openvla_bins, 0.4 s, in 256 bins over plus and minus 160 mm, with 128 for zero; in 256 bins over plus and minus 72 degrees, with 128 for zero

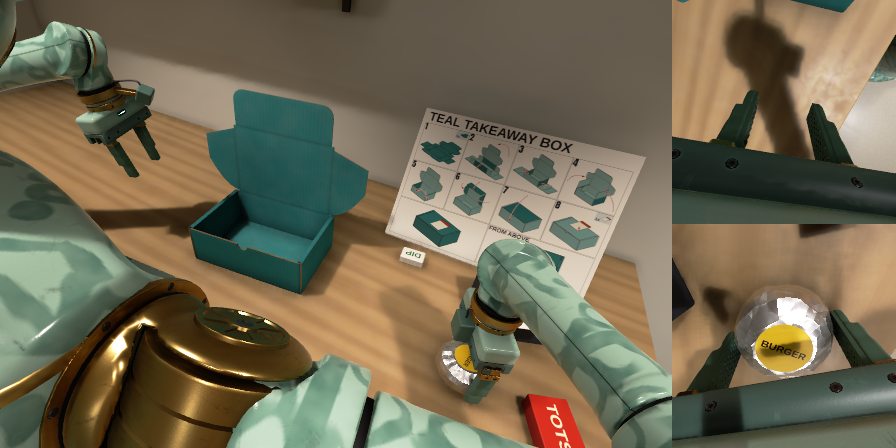R 208 225 564, -7 80 60, -9 59 -80, 89. L -386 -123 709, 15 73 67, -36 67 -65, 50. Base. Camera 523, 6 -80 -60

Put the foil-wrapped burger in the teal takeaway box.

130 85 96 128 128 128 202 128 128 128 128 128 128 116 128 128 128
